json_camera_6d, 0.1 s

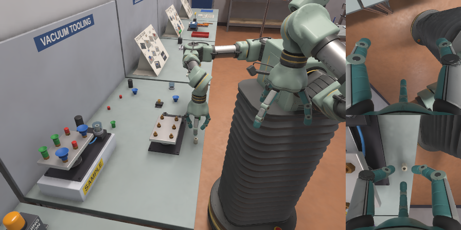R 105 60 995, -1 82 58, 76 38 -53, 43, tips 0 -30 147, 25 15 146, -25 15 146. L 292 -4 630, 0 82 58, -10 -57 81, 142, tips 0 82 147, 71 -41 147, -71 -41 147. Base. Camera 700, 1 -82 -57
{"right": {"position": [0.105, 0.060, 0.995], "rotation": [0.652, -0.434, 0.622, 0.758, 0.380, -0.529], "gripper": 0.043, "thumb": [0.000, -0.030, 0.147], "index": [0.025, 0.015, 0.146], "middle": [-0.025, 0.015, 0.146]}, "left": {"position": [0.292, -0.004, 0.630], "rotation": [-0.995, 0.053, -0.080, -0.096, -0.574, 0.813], "gripper": 0.142, "thumb": [0.000, 0.082, 0.147], "index": [0.071, -0.041, 0.147], "middle": [-0.071, -0.041, 0.147]}, "base": [0.000, 0.000, 0.000]}

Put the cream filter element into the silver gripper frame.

{"right": {"position": [0.103, 0.075, 0.999], "rotation": [0.576, -0.470, 0.669, 0.817, 0.337, -0.467], "gripper": 0.043, "thumb": [0.000, -0.029, 0.146], "index": [0.026, 0.014, 0.146], "middle": [-0.026, 0.014, 0.146]}, "left": {"position": [0.292, -0.005, 0.630], "rotation": [-0.995, 0.051, -0.081, -0.096, -0.573, 0.814], "gripper": 0.142, "thumb": [0.000, 0.082, 0.147], "index": [0.071, -0.041, 0.147], "middle": [-0.071, -0.041, 0.147]}, "base": [0.000, 0.000, 0.000]}
